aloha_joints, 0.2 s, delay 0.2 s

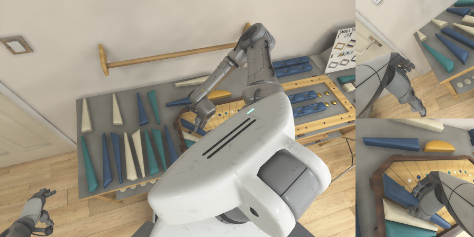R joints 60 72 -112 121 -135 55 -24, 324 -337 890, -11 44 -89, 25 -86 -45, 25, tips 15 29 133, 25 71 135, 7 69 135, -11 68 131. L joints 29 88 -79 118 9 -18 70, 481 398 974, 0 0 -100, -91 42 0, 104, tips 9 10 133, 25 -112 135, 6 -113 135, -11 -113 131. Torso joints 911. Base. Camera 108 93 1839, 31 -37 -88, -71 -70 4
[0.514, 1.539, -1.377, 2.060, 0.155, -0.320, 1.215, 1.00, 0.009, 0.010, 0.133, 0.025, -0.112, 0.135, 0.006, -0.113, 0.135, -0.011, -0.113, 0.131, 1.048, 1.263, -1.952, 2.105, -2.365, 0.953, -0.422, 0.24, 0.015, 0.029, 0.133, 0.025, 0.071, 0.135, 0.007, 0.069, 0.135, -0.011, 0.068, 0.131, 0.911, 0.000, 0.000, 0.000]

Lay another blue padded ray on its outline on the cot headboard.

[0.510, 1.536, -1.374, 2.057, 0.151, -0.319, 1.217, 1.00, 0.009, 0.010, 0.133, 0.025, -0.112, 0.135, 0.007, -0.113, 0.135, -0.011, -0.113, 0.131, 0.998, 1.198, -1.956, 2.038, -2.431, 0.927, -0.391, 0.09, 0.013, 0.042, 0.130, 0.024, 0.065, 0.133, 0.007, 0.064, 0.133, -0.011, 0.067, 0.131, 0.913, 0.000, 0.000, 0.000]
